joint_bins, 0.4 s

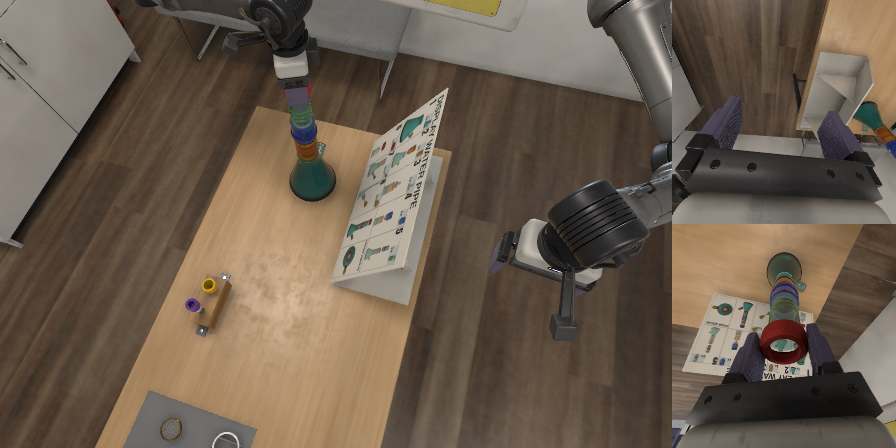R joints 80 53 -74 137 93 -100 145, 354 -199 372, 0 0 -100, -88 -48 0, 52. L joints 69 41 -51 94 74 -115 44, 561 277 388, 0 0 -100, 0 -100 0, 94. Torso joints 482. Base. Camera 828 97 991, -35 -18 -92, -37 93 -4

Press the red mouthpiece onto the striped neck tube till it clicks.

125 128 126 128 123 130 127 116 128 128 128 128 128 128 128 255 128 128 128 128
